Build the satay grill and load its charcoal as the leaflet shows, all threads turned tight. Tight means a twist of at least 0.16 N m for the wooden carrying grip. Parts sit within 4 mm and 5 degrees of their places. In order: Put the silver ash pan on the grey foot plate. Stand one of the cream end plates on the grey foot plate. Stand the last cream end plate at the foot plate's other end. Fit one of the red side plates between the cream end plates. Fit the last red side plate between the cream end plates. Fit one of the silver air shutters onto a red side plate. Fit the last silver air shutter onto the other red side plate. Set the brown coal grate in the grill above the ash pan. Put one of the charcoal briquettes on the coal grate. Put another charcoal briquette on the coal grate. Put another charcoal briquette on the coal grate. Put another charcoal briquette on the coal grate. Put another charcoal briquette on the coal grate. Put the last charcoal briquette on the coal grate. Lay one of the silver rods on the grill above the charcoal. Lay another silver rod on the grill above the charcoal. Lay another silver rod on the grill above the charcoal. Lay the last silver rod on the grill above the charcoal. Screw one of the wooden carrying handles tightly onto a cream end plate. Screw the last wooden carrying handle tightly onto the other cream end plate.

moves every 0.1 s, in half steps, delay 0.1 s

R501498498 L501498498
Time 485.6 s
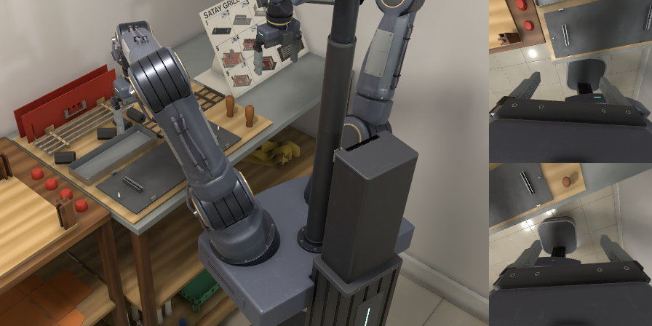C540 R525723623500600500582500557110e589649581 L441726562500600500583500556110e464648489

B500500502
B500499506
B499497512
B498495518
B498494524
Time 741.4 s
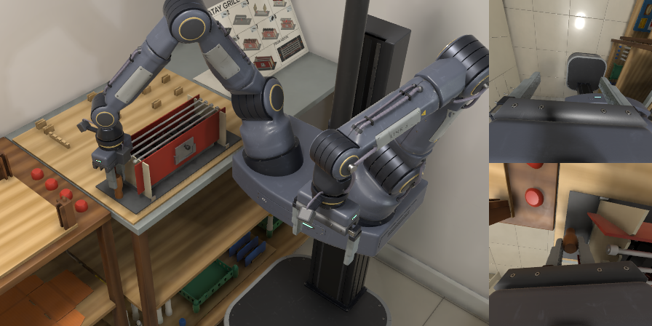C540 R420775562501600499561500579026e471659566 L541726463500600500423500564110e604648504

R497498504503612501500e516516443
R499498503503612501500
R499498503502614499500
R499498503502614499500
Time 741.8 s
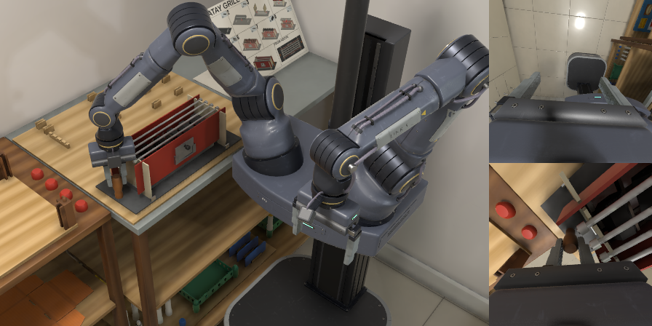C540 R419775561500600499599500511026e474662555 L541726463500600500423500564110e604648504

R499498503502614499500
R499498503502614499500
R499498503502614499500
R499498503502612499500
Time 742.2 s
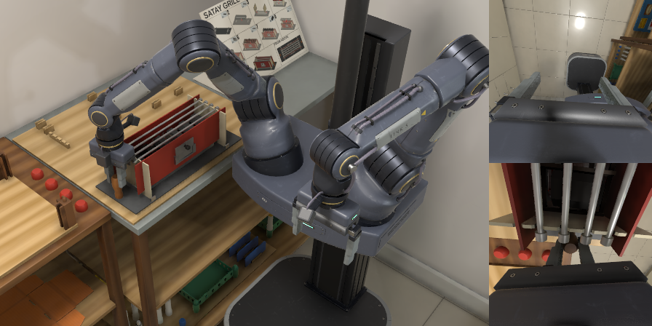C540 R419775562500600499576500435026e477667545 L541726463500600500423500564110e604648504

R501498502501614497500e512544444
R501498502501612497500
R501498502501598497500
R501498502502584499500
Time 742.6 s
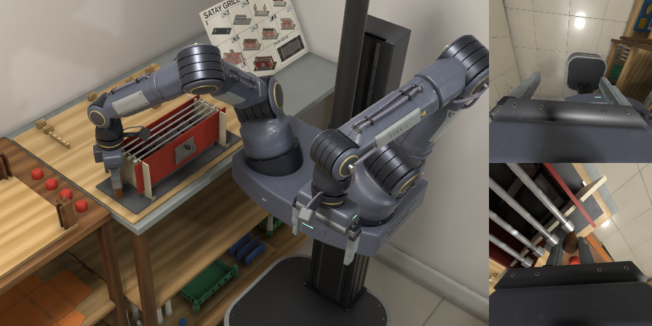C540 R419775562500600500506500400026e480675535 L541726463500600500423500564110e604648505

R501500502502572499500e508550453
R501498502500546500500e506550459
hold
hold
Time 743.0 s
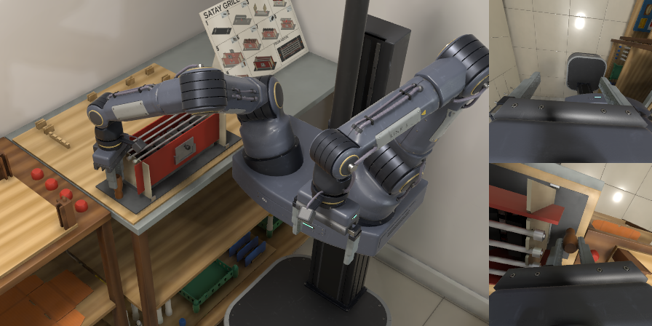C540 R419776562500600500465500406026e481682529 L541726463500600500423500564110e604648505

hold
R500498500500500500510
R500498500500500500506
hold
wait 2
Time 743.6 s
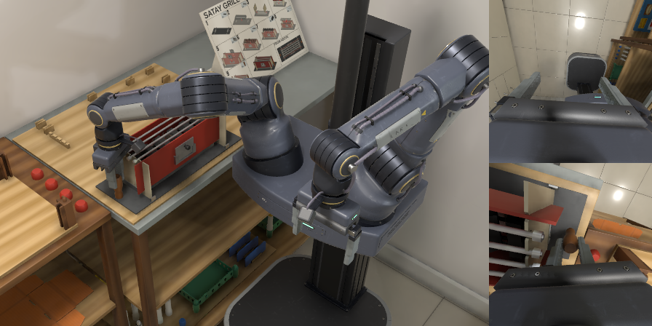C540 R419775562500600500464500407031e481682529 L541726463500600500423500564110e604648505

hold
R504500503500492500500
R504500503500456500500
R501500502500416500500
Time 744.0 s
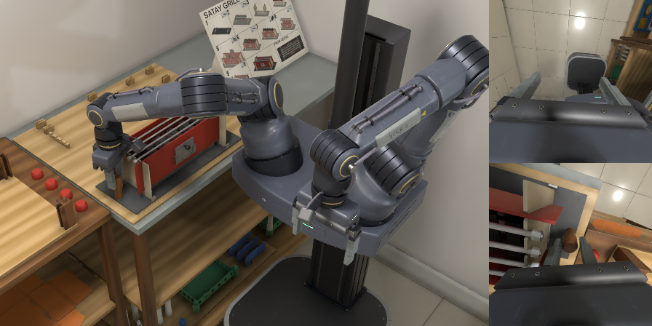C540 R419776562500600500469500405032e481681530 L541726463500600500423500564110e604648505

R501498502500394500500
R501498502500390500500e491466531
R501498502500392500500
R501498502500390500500
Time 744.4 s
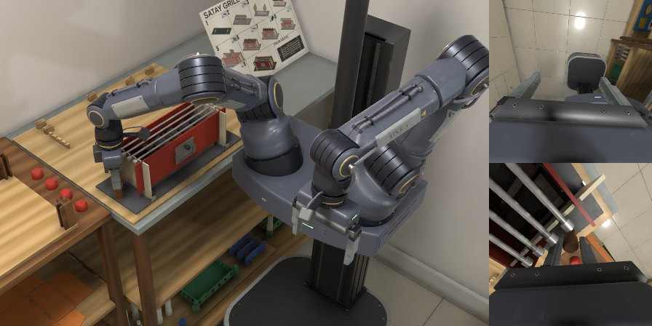C540 R419775562500600500542500409032e479674537 L541726463500600500423500564110e604648505

R501498502500390500500
R501498502500392500500
R503498501498390501500
R503498501497392499500e489476544
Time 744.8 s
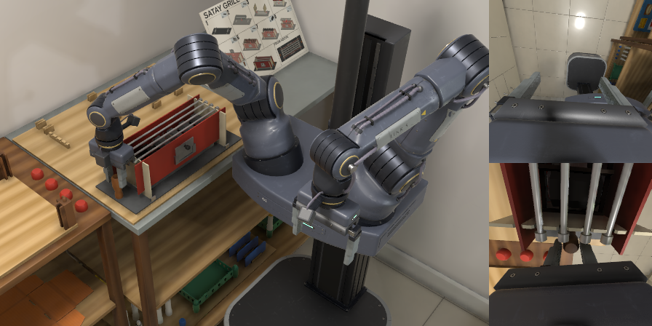C540 R419775562500600500594500466032e477666547 L541726463500600500423500564110e604648504

R501500502500392500500
R500500500500392500500
R503498501500392500500
R501498502500390500500
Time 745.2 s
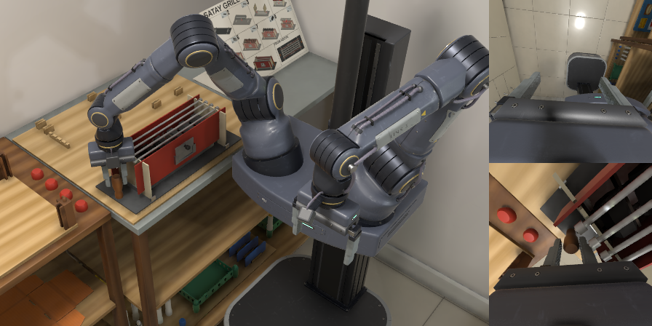C540 R419776562500600500591500542032e474662556 L541726463500600500423500564110e604648505

R501498502498390501500
R501498502497392499500
R501498502500392500500
R501498502500392500500
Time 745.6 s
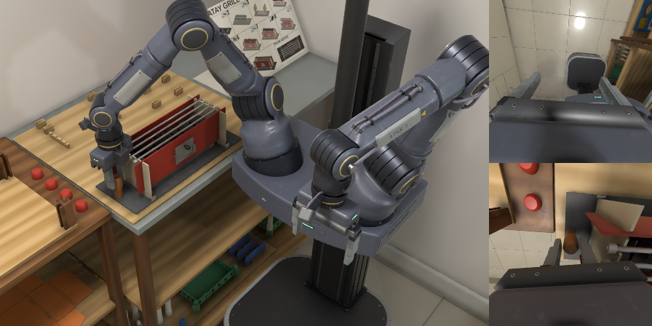C540 R419775562501600500533500595032e471658567 L541726463500600500423500564110e604648505

R503498501500392500500
R503498501500390500500e488494533
R503498501498392501500
R501498502498390501500
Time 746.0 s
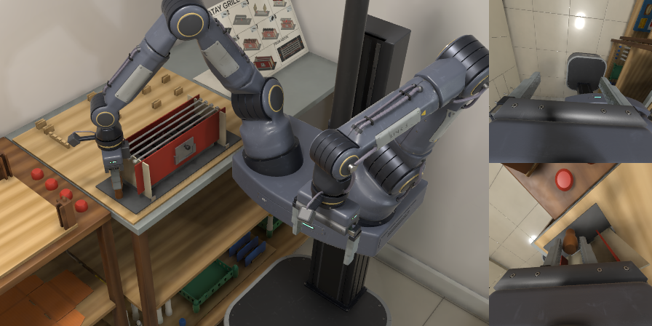C540 R419775562500600500456500590032e468657575 L541726463500600500423500564110e604648504

R501498502500392500500
R501498502500390500500
R503498501500392500500
R503498501500392500500
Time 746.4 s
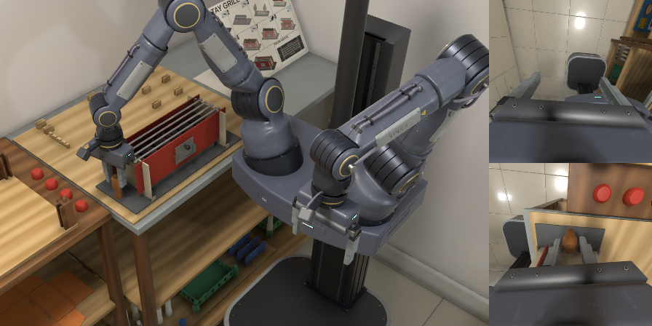C540 R419775562500600500405500532032e466657582 L541726463500600500423500564110e604648504

R503498501500390500500
R501498502498388501500e493504522
R501498502498390501500
R502498499500390500500
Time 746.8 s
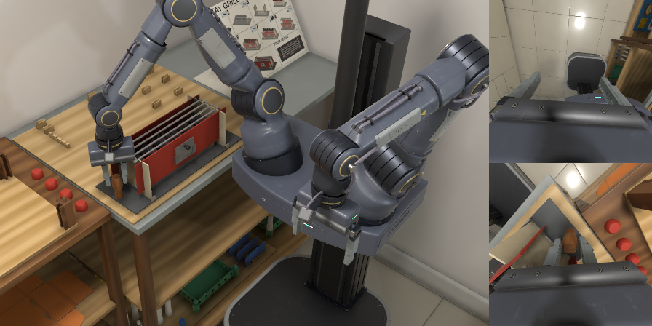C540 R419775562500600500410500456032e465658587 L541726463500600500423500564110e604648504

R503498501500390500500
R501500502500398500500
R501500502500434500500
R502498499500476500500
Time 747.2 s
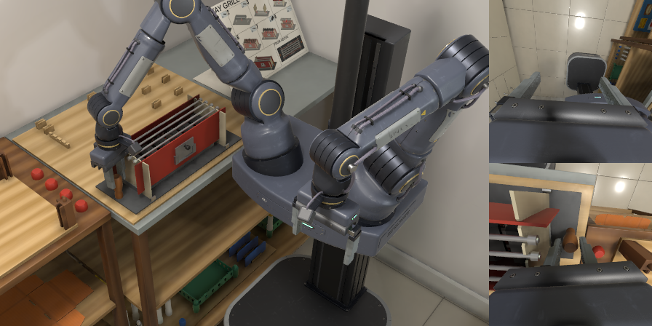C540 R419775562500600500464501407032e463659591 L541726463500600500423500564110e604648504

R503498501
R503498501498500501467
hold
hold
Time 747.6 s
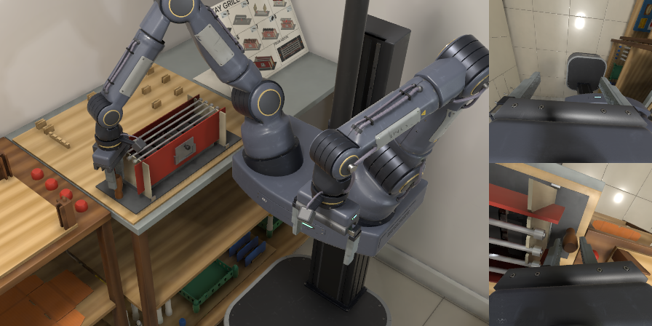C540 R419775562500600500469500405032e463659592 L541726463500600500423500564110e604648504

hold
hold
hold
R501498502500508500500
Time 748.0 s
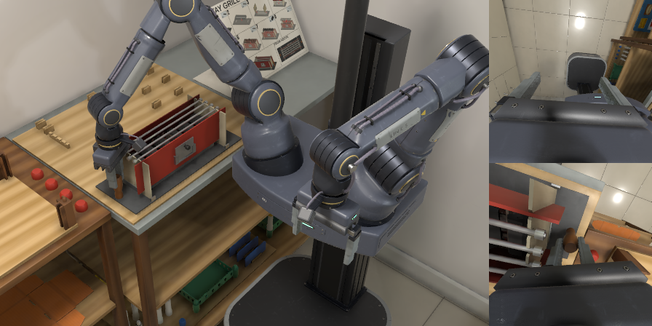C540 R419775562500600500468500405026e463659592 L541726463500600500423500564110e604648504

R501498502500546500500
R501498502500588500500
R500498500502610499500
R500498500502614499500
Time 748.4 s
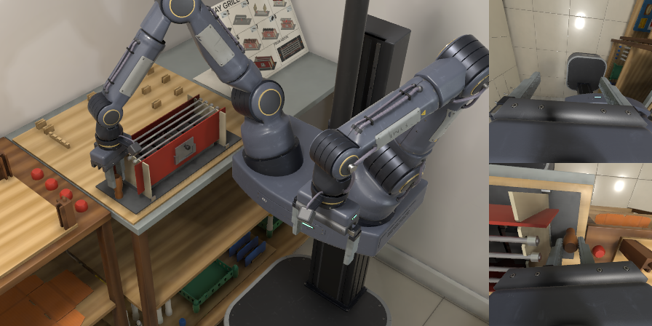C540 R419775562500600500433500426026e464658589 L541726463500600500423500564110e604648504

R500500500500614500500
R500500500500614500500e510496466
R500500500500614500500
R500500500502614499500
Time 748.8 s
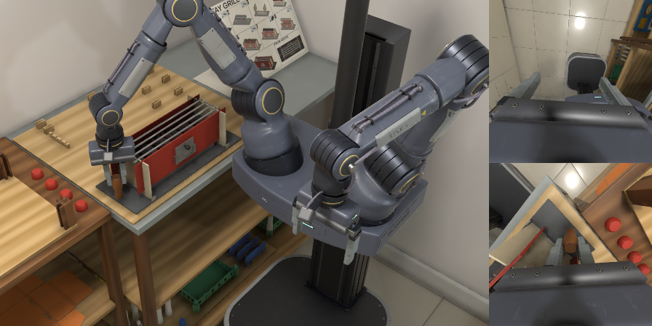C540 R419775562500600500400500498026e466657583 L541726463500600500423500564110e604648504

R500500500502614499500
R500500500500614500500
R498500501500612500500
R498500501500614500500
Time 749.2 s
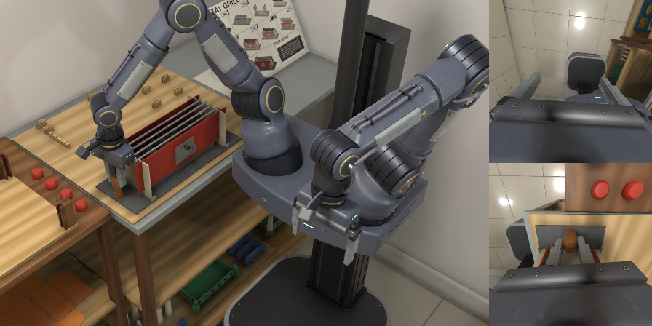C540 R420775562500600500431500572026e468657576 L541726463500600500423500564110e604648504

R498500501500612500500e513506455
R498500501500616500500
R498500501500616500500
R498500501500614500500
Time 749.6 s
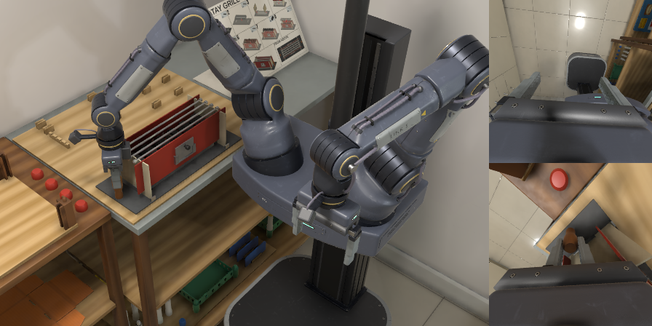C540 R420775562500600500505500600026e471658567 L541726463500600500423500564110e604648504

R498500501502614499500
R498500501502614499500
R498500501500612500500
R499500503500614500500e515524441
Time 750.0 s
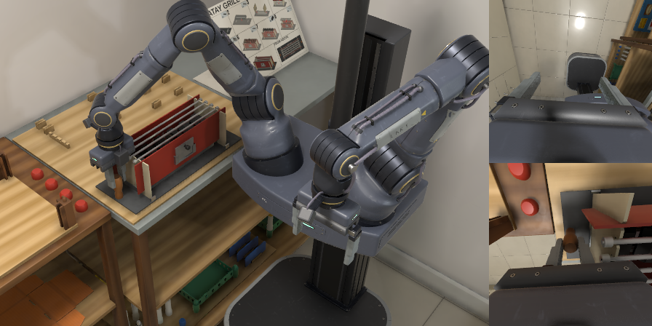C540 R420775562500600500576500565026e474661558 L541726463500600500423500564110e604648504

R499500503502616499500
R499500503502614499500
R499500503502614499500
R499500503502614499500
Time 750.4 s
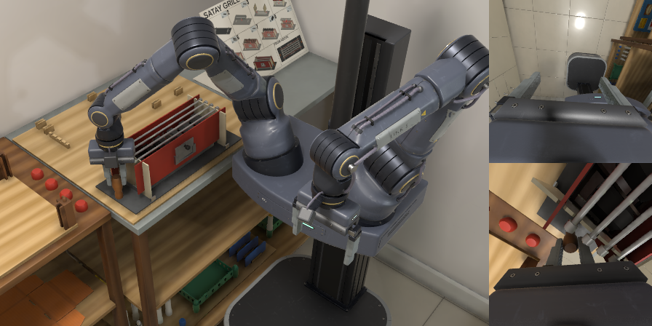C540 R419775561500600499599500489026e477666547 L541726463500600500423500564110e604648504

R499500503502616499500
R499500503502614499500
R499500503500618500500
R501500502500616500500
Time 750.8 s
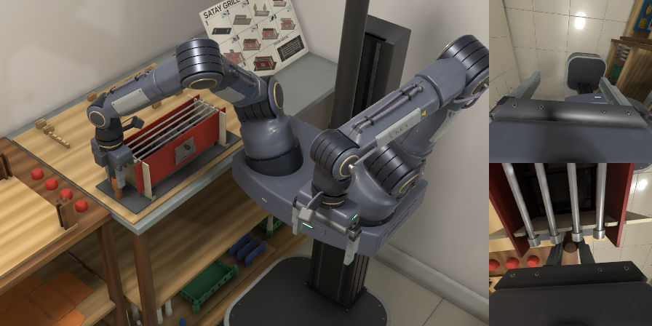C540 R419775562500600500551500414028e479673537 L541726463500600500423500564110e604648505

R501500502500616500500e509546455
R501500502500606500500
R501500502500570500500
hold
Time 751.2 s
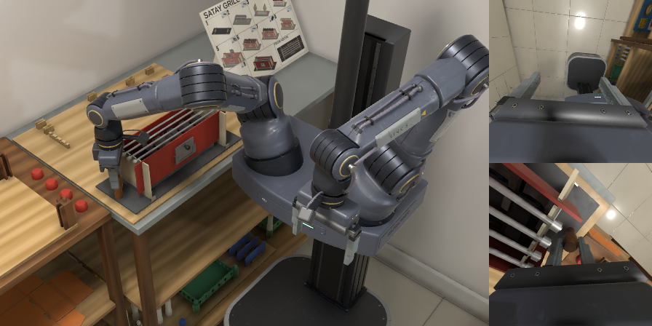C540 R419775562500600500488500401027e481680530 L541726463500600500423500564110e604648505

hold
hold
R503500501500502500510
R503500501500502500507
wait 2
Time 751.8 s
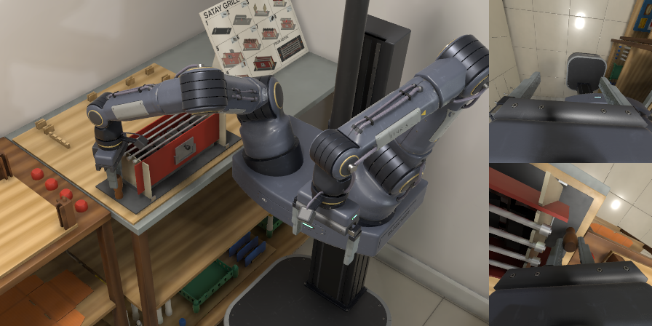C540 R419775562500600500482500402031e481681530 L541726463500600500423500564110e604648505

hold
hold
hold
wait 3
R501478502
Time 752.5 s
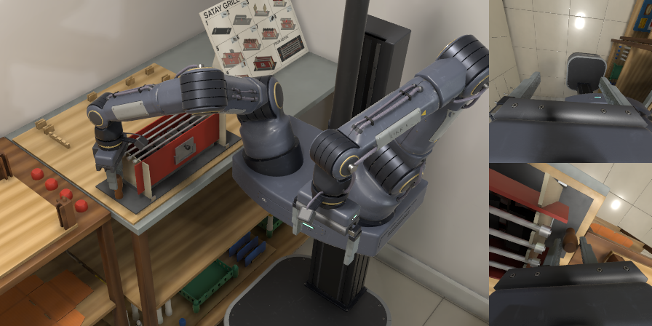C540 R419775562500600500481500402033e481681530 L541726463500600500423500564110e604648505

R501456502
R500440500
R503434501
R501432502
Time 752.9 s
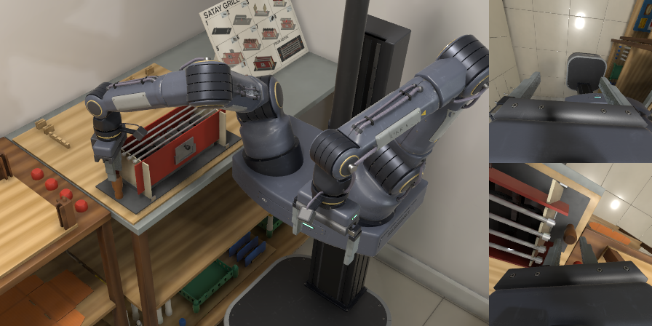C540 R419764562500600500481500402033e485676532 L541726463500600500423500564110e604648505

R500436504499498498500
R496440513499492498500
R492440524500482500540e502478521
R486440543500468500540
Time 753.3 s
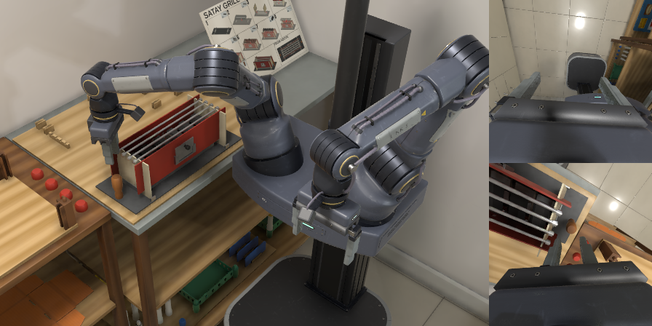C540 R418750565500600500490500400033e487670536 L541726463500600500423500564110e604648505

R481444559500456500540
R476450568500452500540
R478456563500454500540
R484468548500464500540
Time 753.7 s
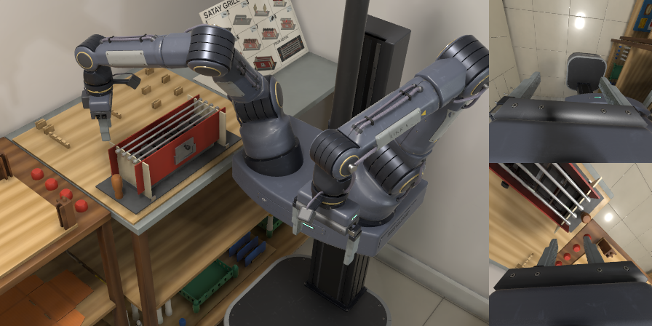C540 R414741576501600500520500402061e483663547 L541726463500600500423500564110e604648505

R490478532500476500528
R495488516500488500500
hold
R503500501
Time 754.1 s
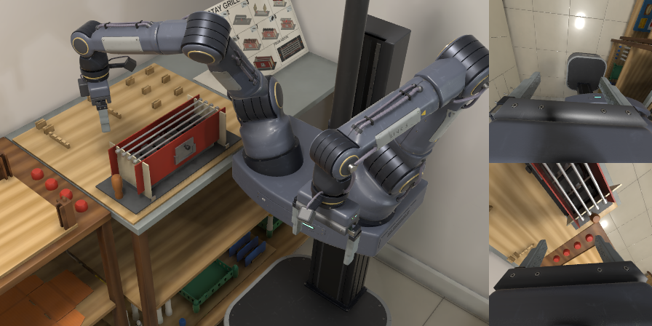C540 R412738581501600500531499405089e482661551 L541726463500600500423500564110e604648505

hold
hold
hold
hold
